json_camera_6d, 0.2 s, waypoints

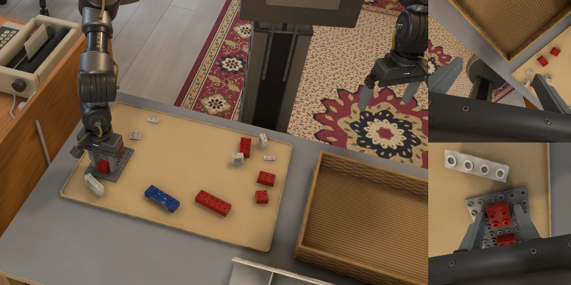R -308 61 1335, -7 67 74, -95 -27 15, 44. L 407 -98 1139, -7 67 74, -96 16 -24, 110. Camera 1087, 7 -67 -74
{"right": {"position": [-0.308, 0.061, 1.335], "rotation": [-0.297, 0.696, -0.654, -0.952, -0.265, 0.150], "gripper": 0.044}, "left": {"position": [0.407, -0.098, 1.139], "rotation": [0.279, 0.728, -0.626, -0.958, 0.164, -0.236], "gripper": 0.110}}

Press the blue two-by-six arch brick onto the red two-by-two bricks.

{"right": {"position": [-0.307, 0.059, 1.334], "rotation": [-0.296, 0.696, -0.655, -0.953, -0.265, 0.149], "gripper": 0.044}, "left": {"position": [0.408, -0.099, 1.139], "rotation": [0.279, 0.728, -0.627, -0.958, 0.163, -0.236], "gripper": 0.110}}
